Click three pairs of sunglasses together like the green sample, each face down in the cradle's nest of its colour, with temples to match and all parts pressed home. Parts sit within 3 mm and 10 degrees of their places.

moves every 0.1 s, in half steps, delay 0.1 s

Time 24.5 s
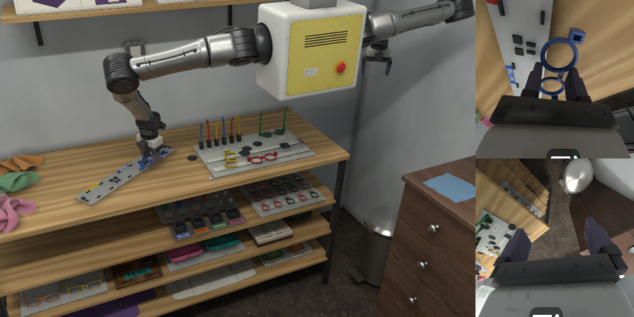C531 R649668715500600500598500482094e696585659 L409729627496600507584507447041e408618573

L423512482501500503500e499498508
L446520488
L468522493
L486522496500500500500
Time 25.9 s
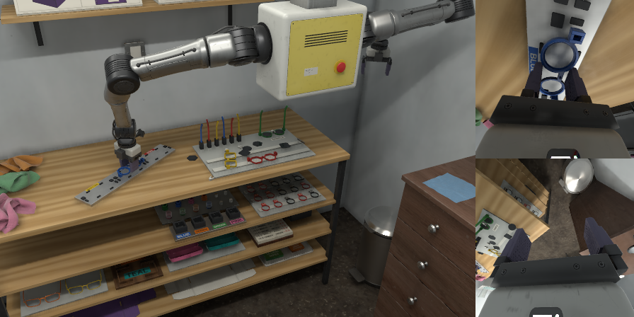C531 R649668715500600500598500482094e696585659 L390735623495600508585509448041e408621576

L500514500
L500510496502500501500
L501504492500500500500
L501502494496500498500
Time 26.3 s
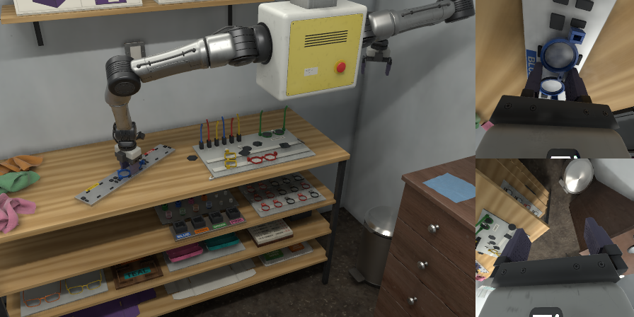C531 R649668715500600500598500482094e696585659 L390738622495599509585509448041e408622578

L499504497492500494500
L500506500490500493500
L500506500490500493500
hold
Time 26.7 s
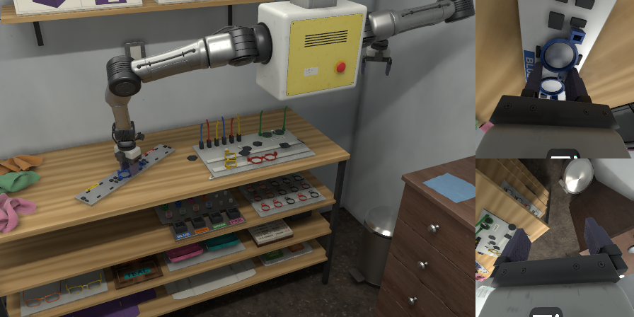C531 R649668715500600500598500482094e696585659 L390738622498600503585503447041e408623579

L499502502
L499500502500500500500
hold
hold
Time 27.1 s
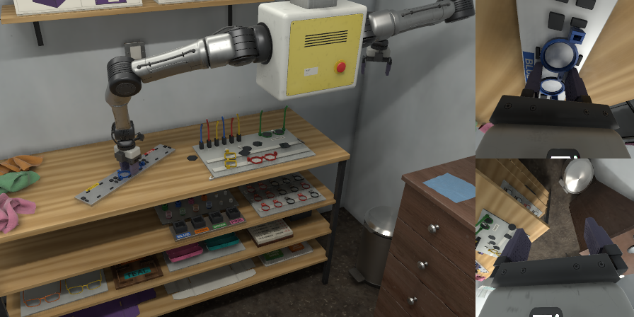C531 R649668715500600500598500482094e696585659 L390739622500600501585501447041e408624581

L500500500
L500500500500500500517
hold
hold
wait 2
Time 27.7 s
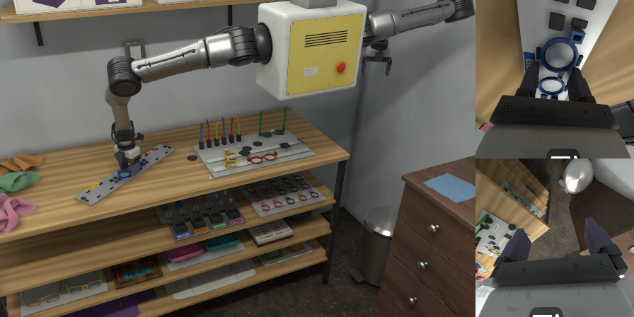C531 R649668715500600500598500482094e696585659 L390739622500600501585501447055e408624581

hold
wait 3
L500492500
L502482501
L512468503500498500500
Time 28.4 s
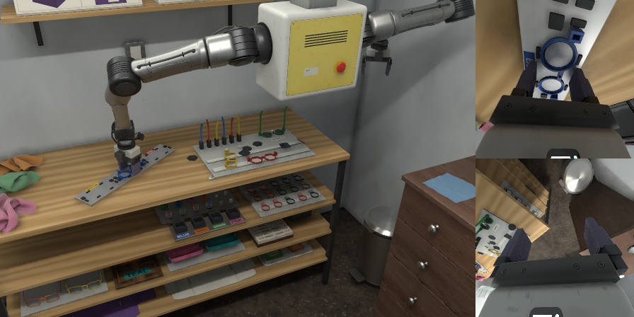C531 R649668715500600500598500482094e696585659 L390738622500600501585501447058e408624580

L528458506500496500500
L556458511500490500500
L584468517500486500500
L610484523500482500500
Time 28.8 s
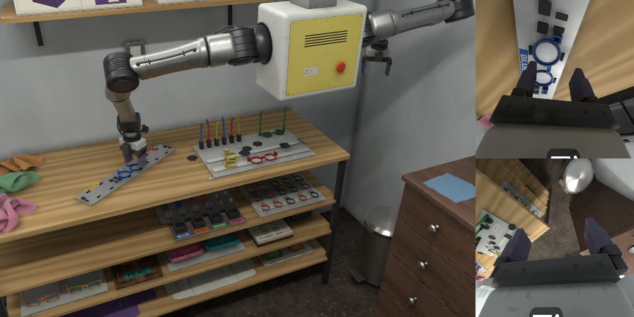C531 R649668715500600500598500482094e696585659 L399729624499600501588501452058e408619575

L622496525498478499500e498506514
L628500527499476497500e498516530
L628500527501478498500e499522537
L629502525500478500500
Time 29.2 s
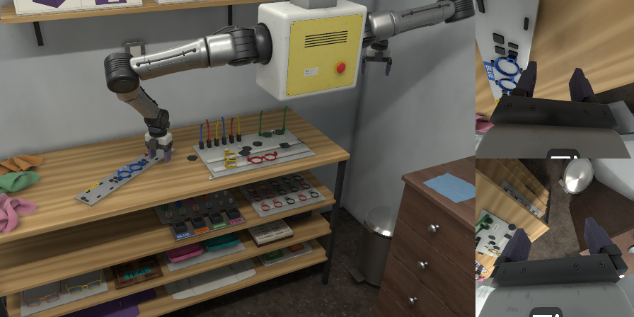C531 R649668715500600500598500482094e696585659 L424728630500600501594501465058e408620577

L629502525500476500500
L628500527499476497500
L626500526499478497500
L626500526500478500500
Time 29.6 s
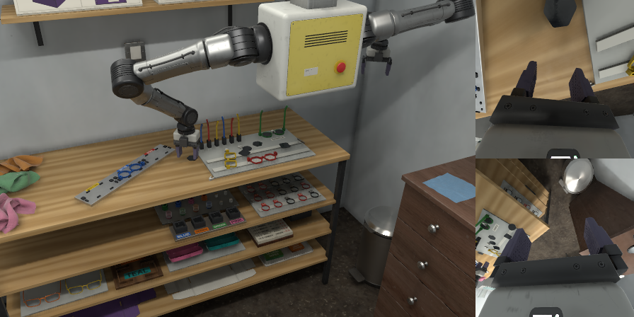C531 R649668715500600500598500482094e696585659 L451728635500600500598500481058e409628587

L626500526500478500500e527564575
L622502525501478498500e534564578
L614502523500480500500
L594504519498484499500
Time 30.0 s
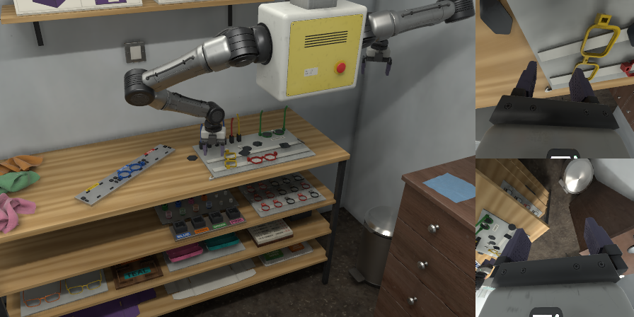C531 R649668715500600500598500482094e696585659 L477728641500600501600500497058e414641602

L574508515498488499500
L544510510500492500500
L522508505
L506506501501498498500
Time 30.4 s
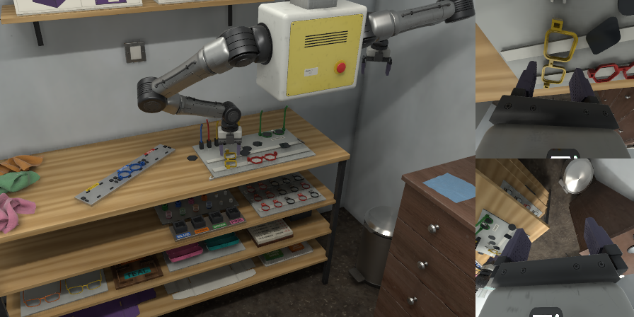C531 R649668715500600500598500482094e696585659 L491730643500600500600500505058e422652611

hold
L500500500
hold
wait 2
L498516499
